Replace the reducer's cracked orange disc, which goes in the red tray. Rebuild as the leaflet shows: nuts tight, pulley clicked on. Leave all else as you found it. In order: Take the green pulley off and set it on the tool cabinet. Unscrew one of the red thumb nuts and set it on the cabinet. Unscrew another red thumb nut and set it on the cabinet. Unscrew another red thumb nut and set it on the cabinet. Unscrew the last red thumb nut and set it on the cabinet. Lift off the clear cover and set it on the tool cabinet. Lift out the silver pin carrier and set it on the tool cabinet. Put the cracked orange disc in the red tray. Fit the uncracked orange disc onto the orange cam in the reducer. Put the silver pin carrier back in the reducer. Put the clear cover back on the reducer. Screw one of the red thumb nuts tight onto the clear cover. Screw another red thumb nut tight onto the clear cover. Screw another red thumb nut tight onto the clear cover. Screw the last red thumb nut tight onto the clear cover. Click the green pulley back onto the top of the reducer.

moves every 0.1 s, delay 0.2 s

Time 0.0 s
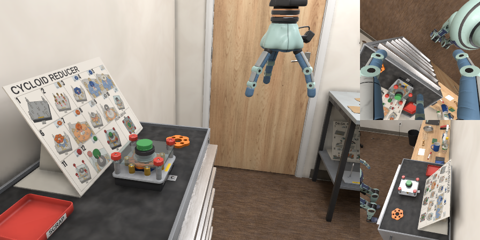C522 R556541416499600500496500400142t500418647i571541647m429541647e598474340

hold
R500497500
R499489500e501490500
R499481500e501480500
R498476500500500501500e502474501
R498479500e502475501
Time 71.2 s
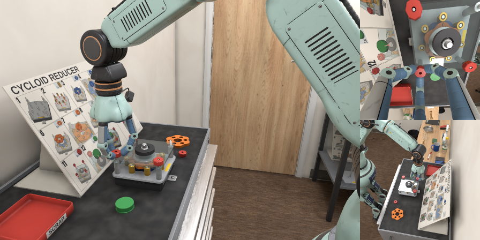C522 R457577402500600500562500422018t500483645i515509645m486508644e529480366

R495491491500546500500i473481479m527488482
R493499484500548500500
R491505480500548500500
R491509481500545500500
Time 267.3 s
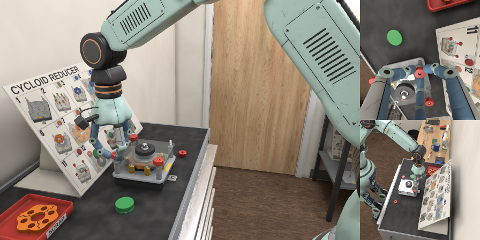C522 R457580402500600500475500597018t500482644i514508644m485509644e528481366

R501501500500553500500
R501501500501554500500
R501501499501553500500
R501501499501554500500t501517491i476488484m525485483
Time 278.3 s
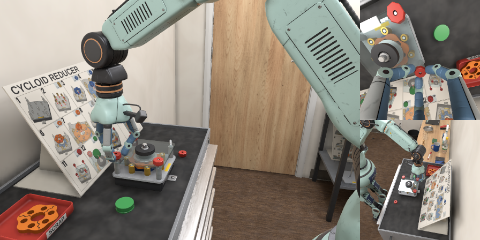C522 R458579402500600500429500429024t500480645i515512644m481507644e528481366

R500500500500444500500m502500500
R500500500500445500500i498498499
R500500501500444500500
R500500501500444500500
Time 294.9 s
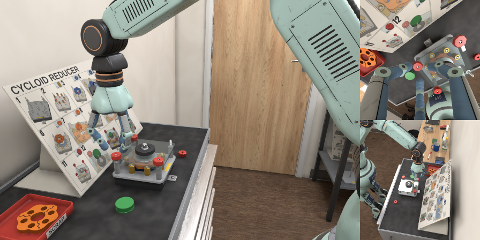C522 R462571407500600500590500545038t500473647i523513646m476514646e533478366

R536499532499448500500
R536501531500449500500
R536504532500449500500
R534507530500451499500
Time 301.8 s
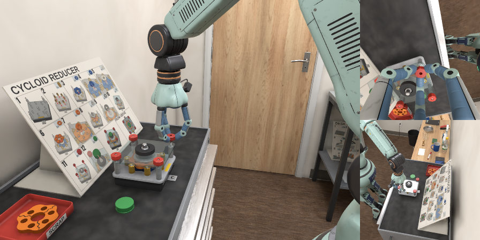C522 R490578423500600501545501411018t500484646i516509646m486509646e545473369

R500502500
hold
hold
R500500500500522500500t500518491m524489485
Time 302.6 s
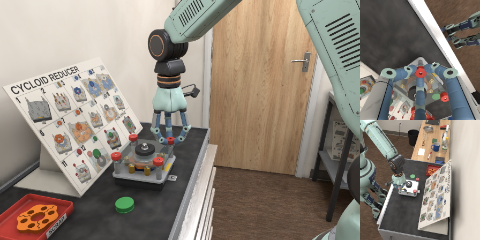C522 R490579423500600501485501401018t500483646i516509646m486509646e544473370

R500500499500554500500t501517491m522490487
R500500499500554500500t501517491i476488485m521490487
R500500499500554500500
R499500499500554501500
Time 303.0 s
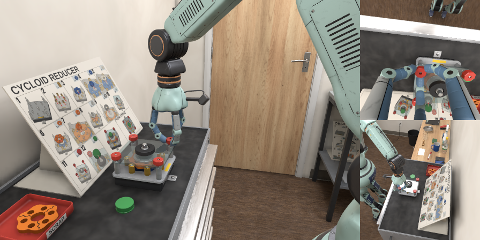C522 R491579423500600500424500435018t500483646i516508646m486509646e544473370

R499500499500554501500
R499500499500555500500
R498500500500554500500
R498500500500554500500
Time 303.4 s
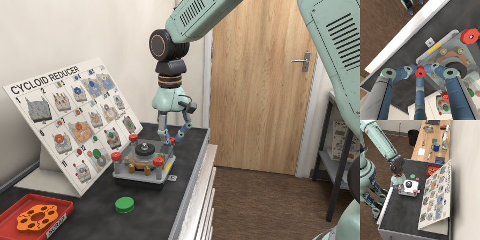C522 R491579423500600500402500520018t500483646i516509646m486508646e545473370

R498500500501554500500
R498500500501553500500t501518491i476487484m522491487
R498500500500555501500
R498500500500555501500
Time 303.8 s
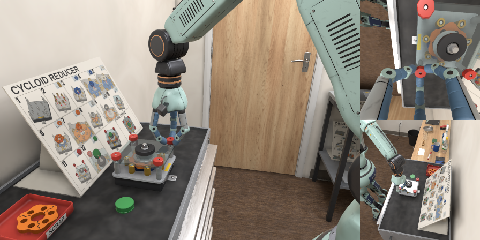C522 R491579423500600500446500584018t500483646i516509645m485508646e544473370

R498500501501555500500
R498500501501554500500
R498500501500553501500
R498500501500553501500
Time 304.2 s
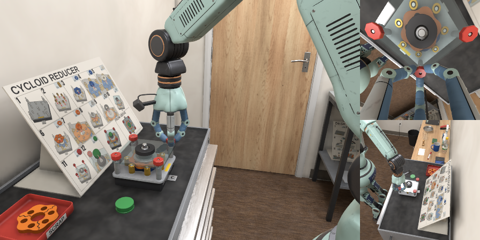C522 R491579423500600500515500599018t500483646i516509645m485508646e545473370

R499500501501554500500
R499500501501554500500
R499500502500554500500
R499500502500554500500
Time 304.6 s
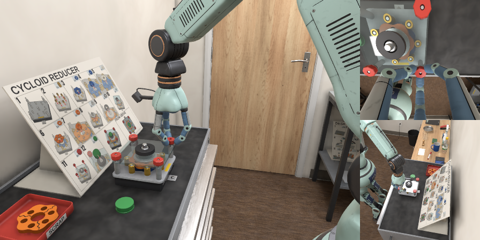C522 R491579422500600500582500558018t500484646i516509645m485509646e545473370

R499500501501554500500t501517491i477487485
R500501501501553500500
R500500501500550500500
R500500501500531500500
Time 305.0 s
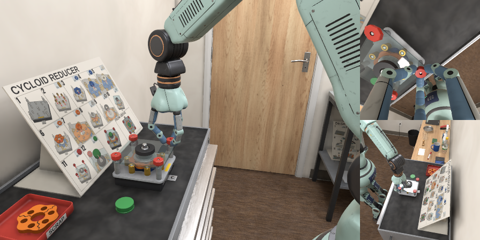C522 R490579423500600501598501480018t500484646i516509645m485509646e545473370

R500500501500512500500
hold
hold
R500500501500499500500t500509496i487493493m512495494
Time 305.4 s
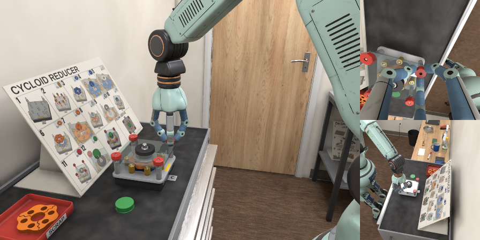C522 R490579423500600500589501454018t500484646i516509645m485509646e544473370

R500500501500496500500t500499500i499500500m501500500
R501500500500487500500t500498500i502501500m498501500
R501501500500476500500t500496500i504501500m497502500
R500501500500462500500t500494500i506502500m496504500
R500500500500450500500t500493500m495504500
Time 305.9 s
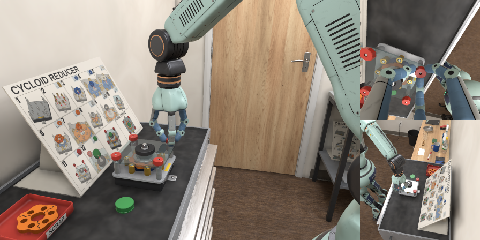C522 R490579423499600500596501472024t500481646i517511646m482510646e545473370

R500499500500445500500t500495500
R500500500500445500500m498501500
R500500500500444500500
R500500500500445500500m500499500
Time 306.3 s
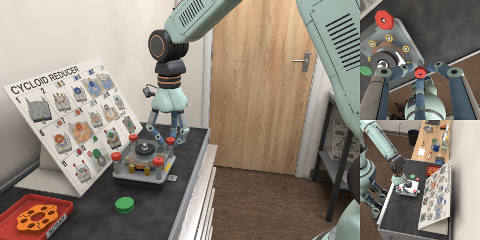C522 R490580423500600500582500557035t500474646i522513646m478513646e545473370

R500499500500444500500
R500499500500445500500
R500500500500444500500
R500500501500444499500
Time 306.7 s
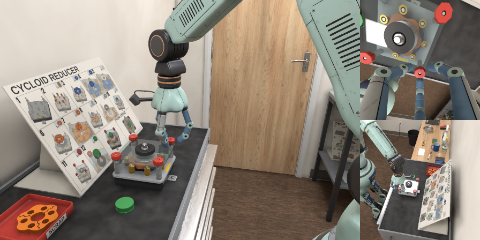C522 R490579423499600501524499597035t500474646i522513646m478513646e545473370

R500500501500445499500
R499500500499445500500
R500500500499444500500
R500500500500444500500
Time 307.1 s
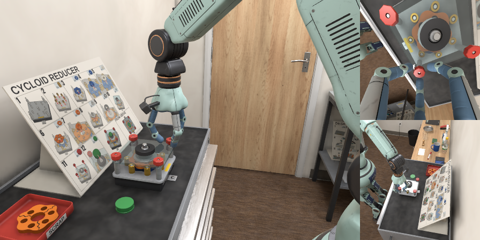C522 R490579423500600500444499583035t500474646i522513646m478513646e545473370

R500500499500445500500
R500500499500444500500
R500499500500444499500
R500499501500444499500
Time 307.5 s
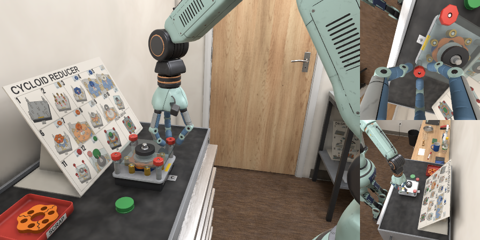C522 R490579423499600500401499514035t500474646i522513646m478512646e545473370

R500500500500445500500
R500500500500444500500
R500500500500445500500
R500500500500444500500
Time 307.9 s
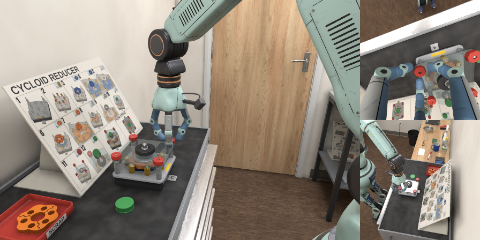C522 R490579423500600501430500429035t500474646i522513646m478512646e545473370

R500500500500444500500
R500500500500445499500
R500500500500444499500
R500500500500448500500
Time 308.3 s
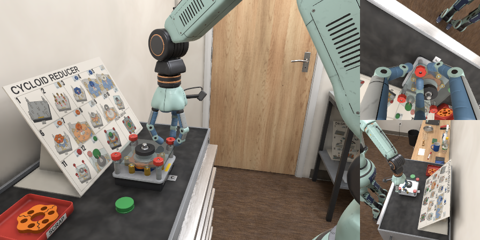C522 R490579423500600501505501400035t500474646i522513646m478512646e545473370

R500499500500467500500
R500499500500489500500
R500500500
hold
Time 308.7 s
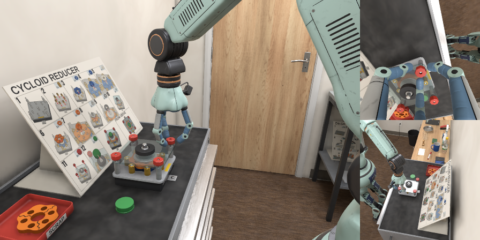C522 R490579423500600501544501410035t500474646i522513646m478512646e545473370

Rt500504500i497498500m504498500
hold
Rm504498500
Rt500504500i497498500m504498500
Ri497498500m504498500
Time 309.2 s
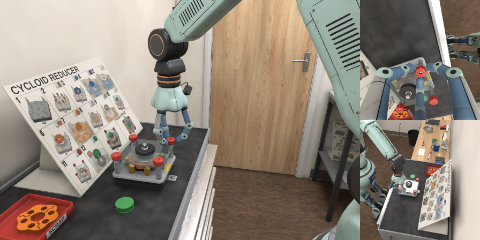C522 R490579423500600501544501410028t500478646i520511646m481511646e545473370

Rt500504500i497498500
Rt500500501i499500501m501500500
Rt500504498i493496497m508496496
Rt500512494i483491491m518490490
Rt500520489i474486483m526485482
R500500500500503500500i474486483m526485482
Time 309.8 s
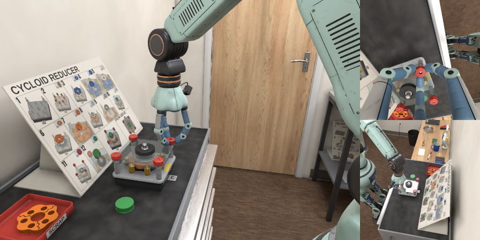C522 R490579423500600501543501410019t500483645i517509646m485508646e545473370

R501500500499522500500t500518490i474485482m526486482
R501500500499542500500m526486482
R502500500500552500500t500520488i473485480m527486480
R502500499500555500500i472485480m528485480
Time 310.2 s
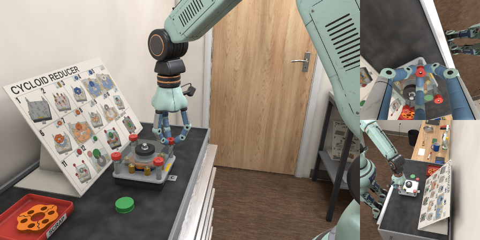C522 R490579423500600500504500400018t500484645i516509646m486508645e545473370

R502500499500555499500
R502500499500553499500
R501500499500553500500
R501500499500554500500
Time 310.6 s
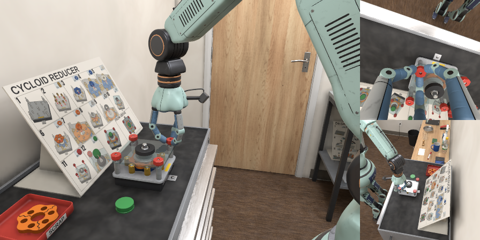C522 R491579423500600500438500422018t500484645i516509645m485507645e545473370

R501500499500553500500
R501500499500555499500m529486479
R500500499500554499500
R500500499500554500500
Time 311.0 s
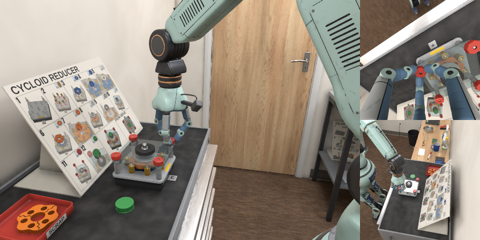C522 R491579423500600500400500491018t500484645i516509645m485508645e545473370

R500500499500554500500
R500500499500554500500
R499500499500553500500
R499500500500553500500
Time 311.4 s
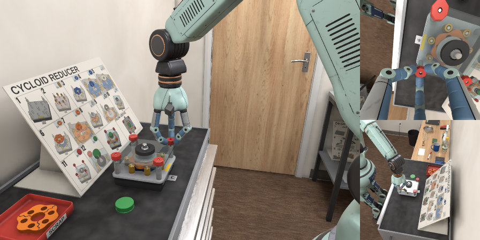C522 R491579423500600500425500566018t500484645i516509645m486508645e545473370

R499500500500554499500
R499500500500553499500
R499500500501554500500
R500500501501554500500
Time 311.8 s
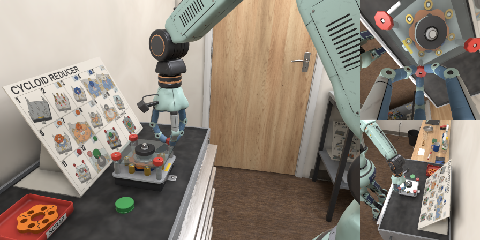C522 R491579423500600499505501600018t500484645i516508645m486508645e545473370

R500500501500554500500
R500500501500554500500
R500500501500554499500
R500500501501554499500m529487480
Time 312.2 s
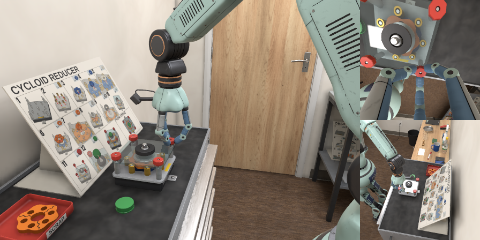C522 R491579422500600499576501565018t500484645i516508645m486507645e545473370

R500500501501553500500
R501500501500553500500
R501500501500554500500
R501500501500551499500
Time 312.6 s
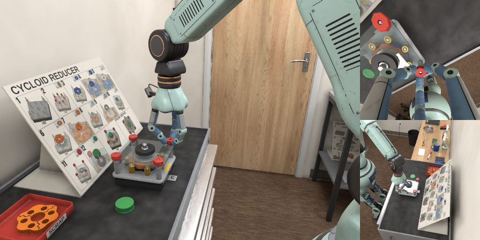C522 R491579422499600500600501501018t500484645i516508645m486508645e545473370

R502500501500531499500
R502500501500511500500
R502500501500502500500
hold
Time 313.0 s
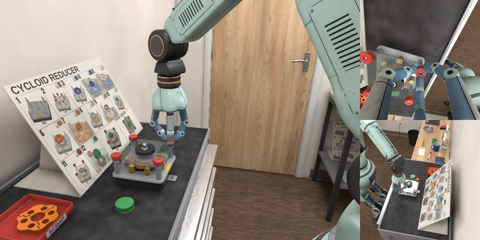C522 R490579423499600500589500454018t500484645i516508645m486508645e545473370

hold
R502500501500498500500t500515492i478489486m522490486
R502500501500495500500t500505497i492496496m508496496
R502500501500487500500t500499500i501500500m499500500
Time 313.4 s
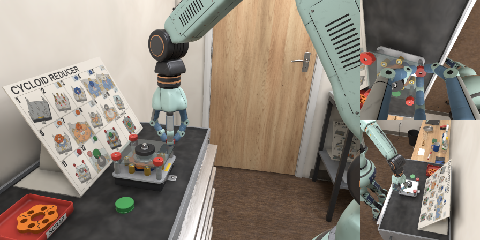C522 R490579423499600500589500455018t500483645i516508645m486508645e545473370

R502500501500476500500t500497500i503501500m498502500
R501500501500461500500t500496500i504502500m498503500
R501501500500449500500
R500500500500445500500i502501500
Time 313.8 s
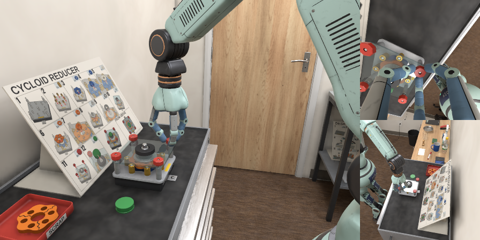C522 R491579423500600500600500498026t500479645i519510645m482509646e545473370

R500500500500445500500m497502500
R500500500500445500500t500499500i501501500
R500500500499445500500t500498501i501501501
R500500500499445500500t500497501i501502501m498501501
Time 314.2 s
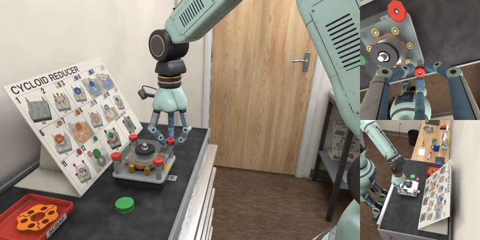C522 R491579423500600500576500565029t500478645i521511645m480511646e545473370

R500500500499444501500
R500500500500444501500t500498501m499501501
R501500500500445500500
R500500500500444500500
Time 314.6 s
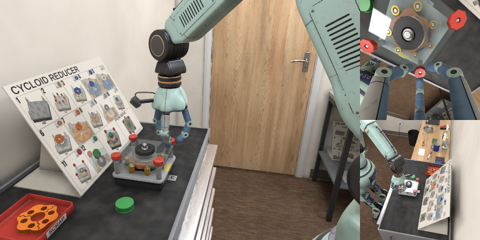C522 R491579423500600500493500600034t500475646i521512646m478512647e545473370

R500500500499445500500
R500500500499445500500
R500500500500444500500
R500500500500445501500
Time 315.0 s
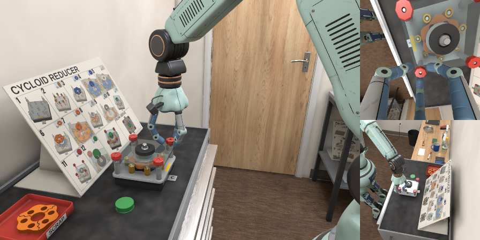C522 R491579423500600499428500570034t500474647i521512646m478512647e545473370

R500500500499444501500
R500500500500445500500
R500500500500444500500
R500500500500444500500
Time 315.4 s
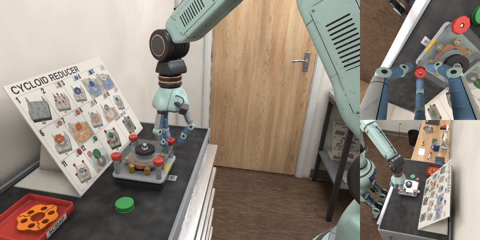C522 R491579423500600500401500484034t500474647i521512646m478512647e545473370

R500500500500444500500
R500500500500444500500
R500500500500444500500
R500500500499445500500
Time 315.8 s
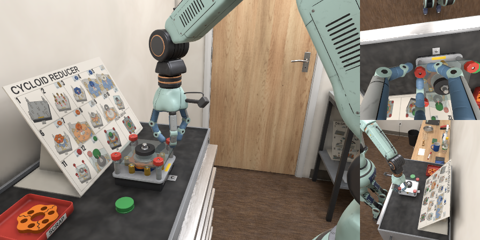C522 R491579423500600500447500415034t500474647i521512646m478512647e545473370

R500500500499445500500
R500500500500444501500
R500500500500449501500
R500500500500467500500
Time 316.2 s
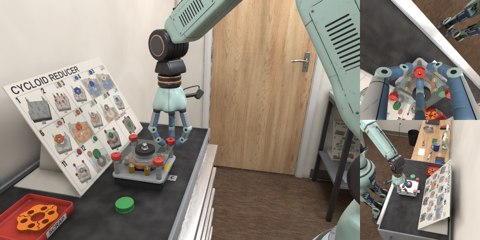C522 R491579423500600500525500403034t500474647i521512646m478512647e545473370

R500500500500488500500
hold
hold
Rt500505500i496498500m505497500
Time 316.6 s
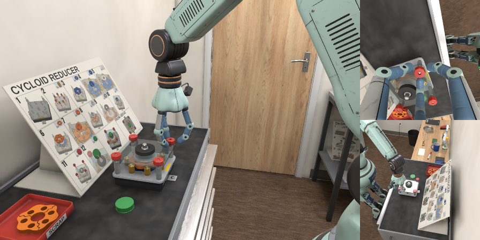C522 R491579423500600500544500410034t500474647i521512646m478512647e545473370

hold
Rt500505500i496498500m505497500
Rt500505500i496498500m504498500
Rt500505498i494496497m508496496
Rt500512494i485491491m517490490
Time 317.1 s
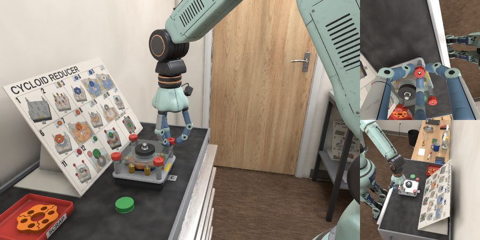C522 R491579423500600500544500410025t500479647i518510646m482510647e545473370

R500501500500504500500t500510494i488493493m515491491
R500500500500523500500t500512494i487492492m516490490
R500499500500543500500t500514493i484491490m519488488
R500499501501551499500t500517491i481490488m521486486
